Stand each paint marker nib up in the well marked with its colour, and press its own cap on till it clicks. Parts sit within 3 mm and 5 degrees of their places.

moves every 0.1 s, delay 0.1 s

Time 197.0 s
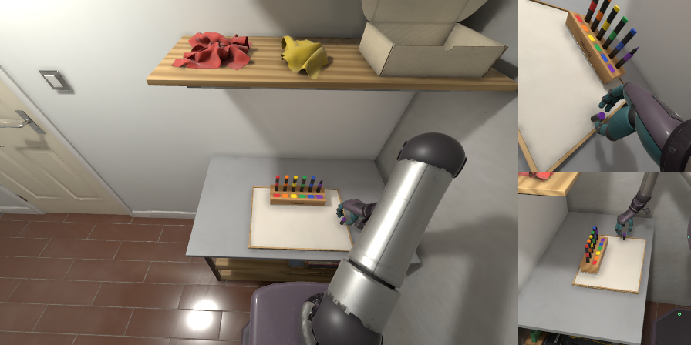C549 R594699361500600500452500588028t515525624i524568625m506568625r490540566l479539560e582565321

Ri500496500m500496500l500501500
R500501499t500504500i500495500m500495500l500501500
Rl500500501
Rt500503500i500495500m500495500l500499500
Rt500504500i500495500m500495500
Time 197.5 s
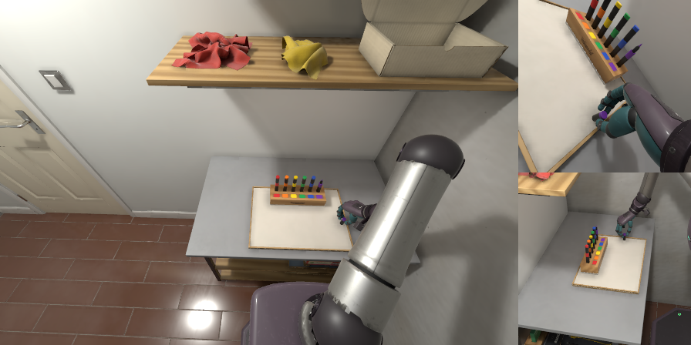C549 R594700361500600500452500588015t515531624i524562625m506561625r490540566l479539560e583567322

Ri500495500m500495500
Rt500499500i500495500m500500499
Rt500503499i499499499m500498499
Rt501509497i499497498m500496498r500500498l500501499
Rt501513496m500495498r500500497l501500497
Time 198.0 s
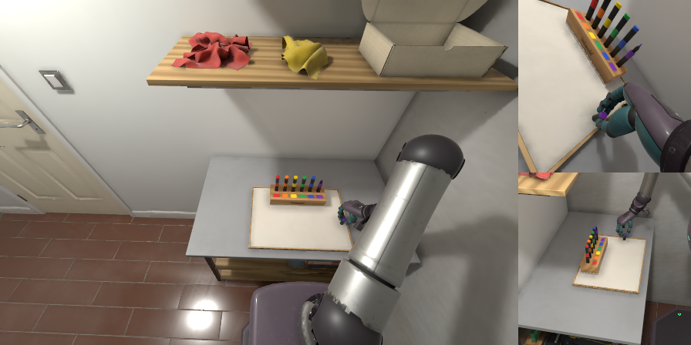C549 R594700361500600500452500588011t515532624i524557625m507558625r490540566l478539560e583567322

R500498499t501511497i499496499r500500497l501501497
R499491499r500500497
R498481501r500500497l501501498
R493468509500502500500t500509498i499495498m499495498r500500497l500500498
R487458519500504500500
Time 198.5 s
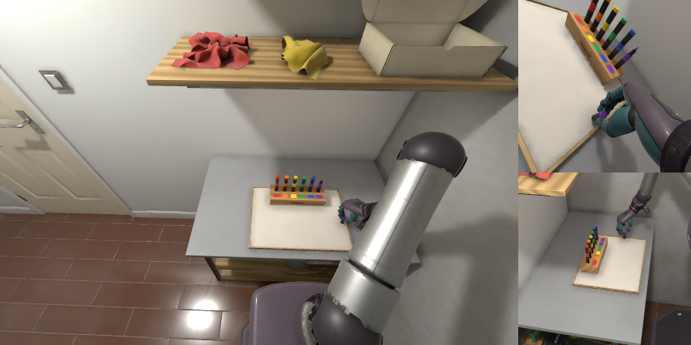C549 R593696362500600500453500588009t515534624i524558625m507558625r490540561l479540556e582565321

R480453530500507500500r500501497l500500498e468467490
R475452537500509500500
R471454543500510500500r500501498l500501498
R470456545500511500500
R470458546500511500500r499501498l500501498
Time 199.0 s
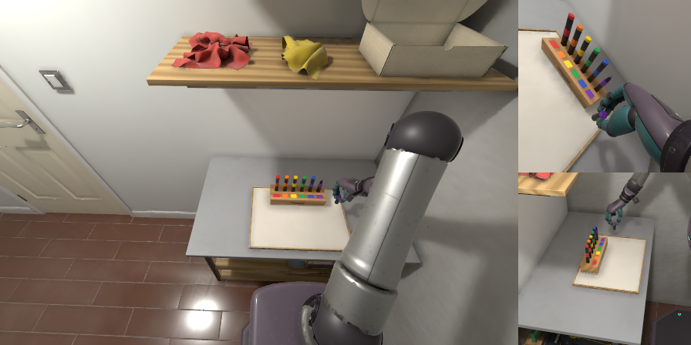C549 R584676377500600500464500593009t515534624i524557625m506558625r490541558l478541553e568551317

R470460545501510500500
R474467540501508499500
R478477533501506500500r500502499
R486491521
R493502511
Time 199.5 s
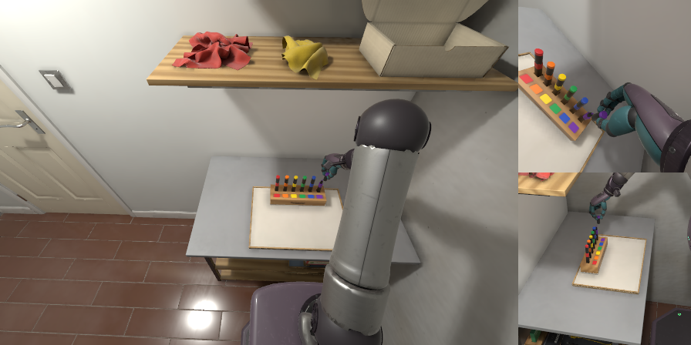C549 R572661395500600500476500597009t515534624i524557625m506558625r490542556l478541551e552546317

R498506503
hold
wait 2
R500499499
hold
R500500499500500498500t501512496i499495498m500495498
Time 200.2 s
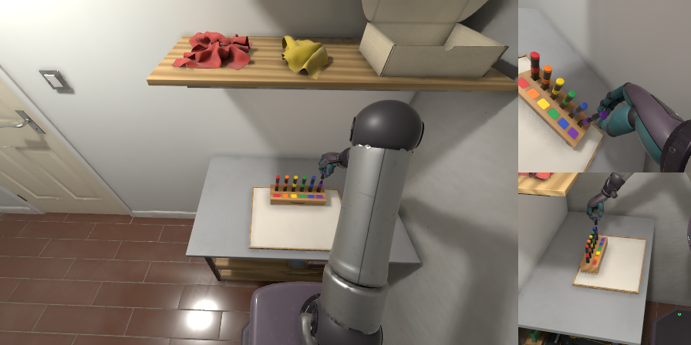C549 R571663397500600501477499597009t515534624i524557625m506558625r490543556l478541551e551547318

R500502498500500496500i499494498
R500506498500500495500m500494498l500501500
R500510498
R500513499
R501514499
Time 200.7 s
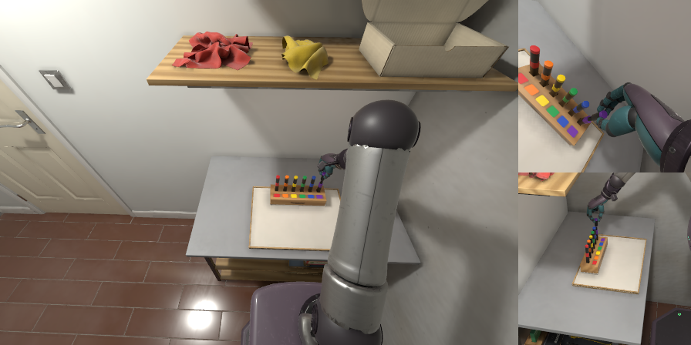C549 R571666397505600500477501597008t515534624i524558625m506558625r490543555l478542551e550547319

R500513499
R500512499e508507505
R500511499e508506504
R501509499e507506504
R500508499e504505504
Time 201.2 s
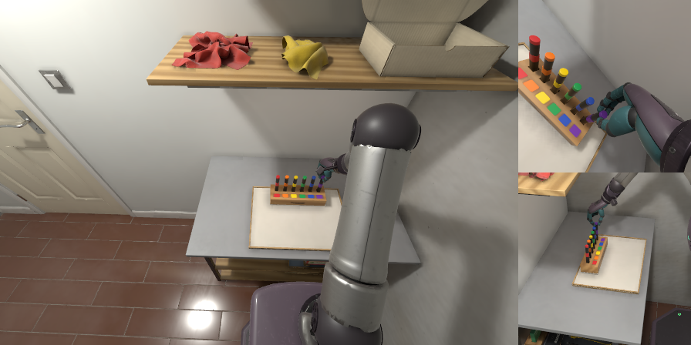C549 R571671397505600500477501597008t515534624i524558625m506558625r490543555l478542551e553550321

R500506499e503504503
R500505499t501512496i498493498e502503503
Rt501514495m500493497e502503502
R500501498t502516494i498492497
R500497498t502517494i498491497m500492497
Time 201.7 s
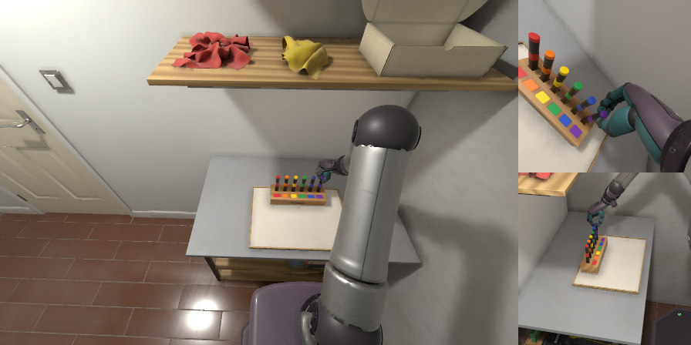C549 R571673397505600501477500597008t515534624i524557625m506557625r490543555l478542551e555551322

R500494498
R500492498m499492496
R500492498
hold
R500497499
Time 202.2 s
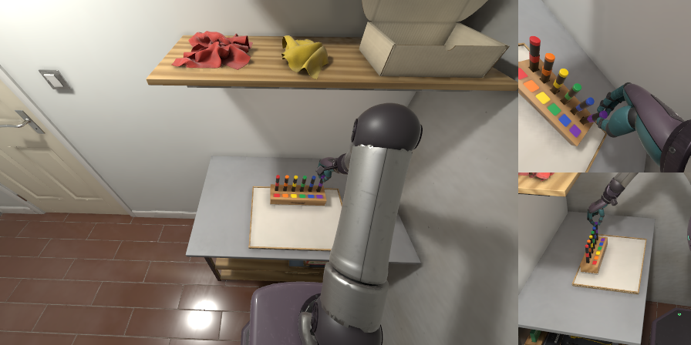C549 R571670397505600501477501597008t515534624i524557625m506557625r490543555l478542551e553550321

Rt502514495i498493497m500494497
Rt501512497i499494498m500495498
hold
R500501499
R500506499t501512496
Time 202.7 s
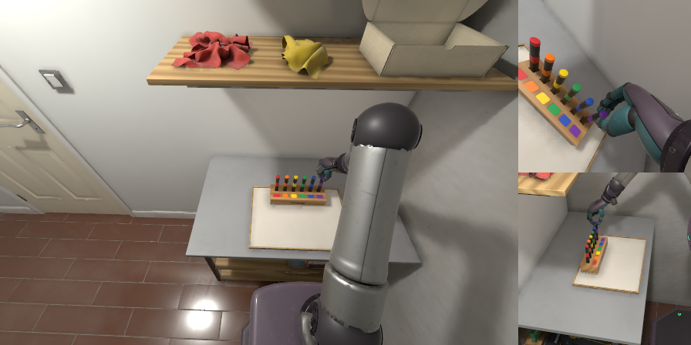C549 R571670397505600501477501597008t515534624i524557625m506558625r490543555l478542551e553550321

R500507499
hold
Rt501506498i499497499m500497499
Rt500500501i500499500m500499500
Rt500498500i500502500m500502500
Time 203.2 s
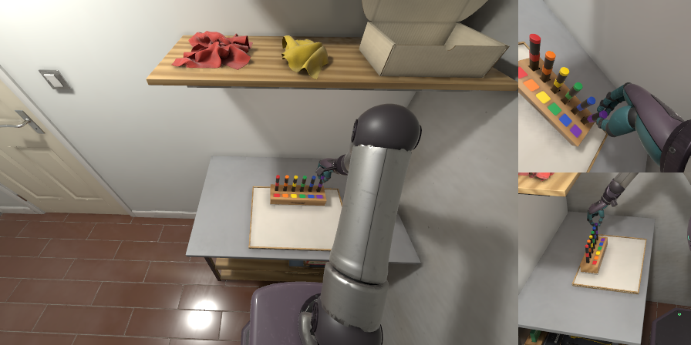C549 R571672397505600501477501597009t515534624i524558625m506558625r490543555l478542551e554551321

Rt500496500i500504500m500504500
Rt500495499i500507499m500507499r500499502l500499501
Rt500496500i500506500r500496504l501498505
Rt500499500m500503500r500499505l500499503
Ri499501500r500499503l501499505
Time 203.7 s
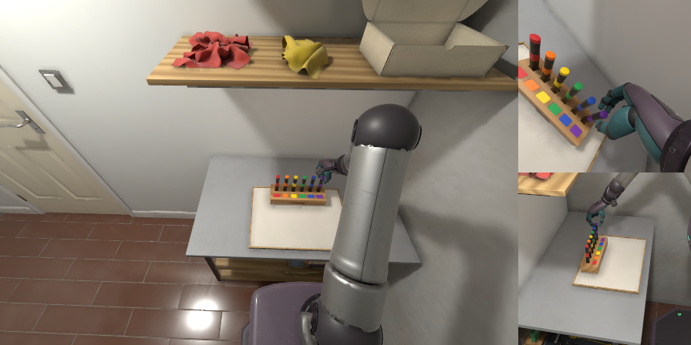C549 R571672397505600500477501597022t515528624i524565625m506565625r490541559l478540554e554551321

R501495499r500501505l500500503
R500486499
R500471497l500500502
R499456494r500500502
R500445485t500488500i500512500m500512500
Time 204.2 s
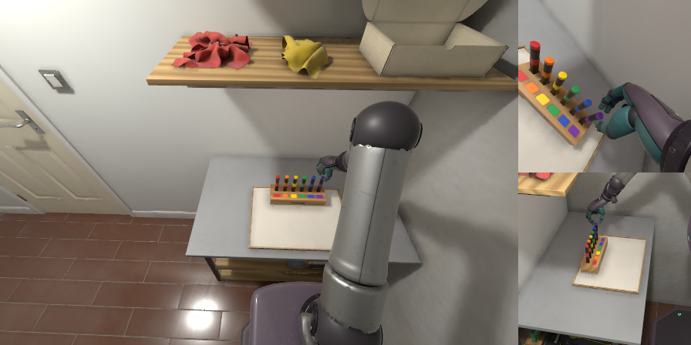C549 R571666396505600501477500597021t515529624i523565625m506565625r490541564l478540558e552549319

R499442474t500476500i500524500m500524500r500499501l501499501
R499448465t500466500i500533500m500532500r500499501
R499461462t501473500i500526500m500529500
R500474467t500482497
R500485476499500500500t500492498i500507498
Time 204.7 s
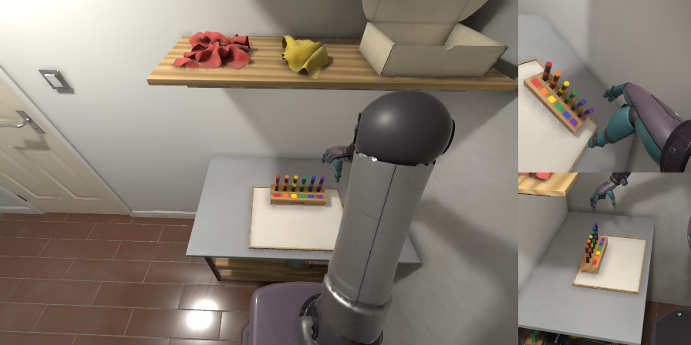C549 R571644384505600501477500597094t515493625i524602625m506602626r490540566l479539559e544535302

R500492485i500503499
hold
hold
hold
hold
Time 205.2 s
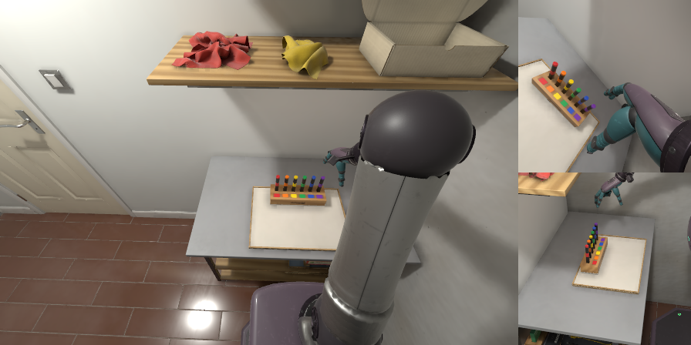C549 R570641379505600500477501597096t515488623i524605624m506606626r490540566l479539559e542532296

hold
hold
hold
R501499499
hold
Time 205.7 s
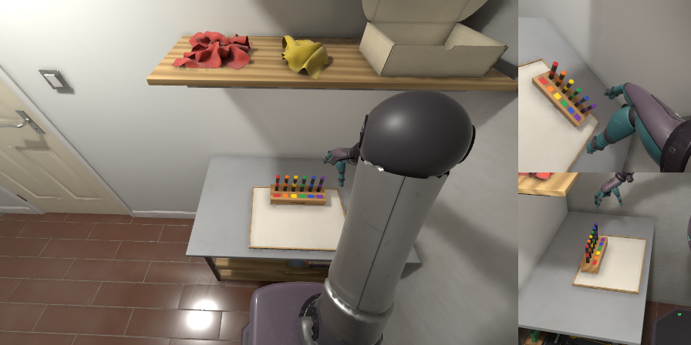C549 R570641379505600500477501597096t515488623i524605624m506606626r490540566l479539559e542532296

hold
hold
hold
hold
hold
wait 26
done
